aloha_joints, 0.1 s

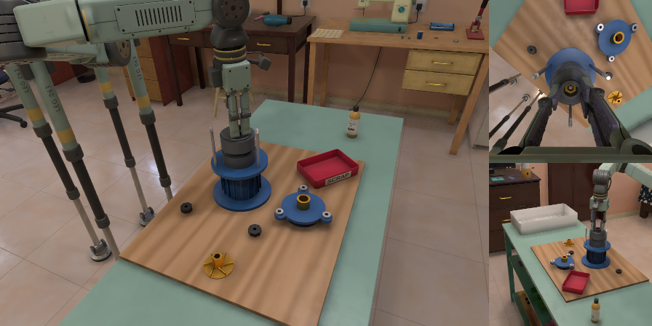R joints 55 108 -82 118 -70 88 2, 639 50 212, 0 0 -100, 88 -47 0, 34. Torso joints 572. Base. Camera 1096 -421 572, -56 59 -58, 76 65 -6
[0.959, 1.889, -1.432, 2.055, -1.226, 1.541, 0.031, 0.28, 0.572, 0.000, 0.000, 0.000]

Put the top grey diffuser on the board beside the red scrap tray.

[0.962, 1.914, -1.389, 2.031, -1.183, 1.573, 0.019, 0.00, 0.572, 0.000, 0.000, 0.000]
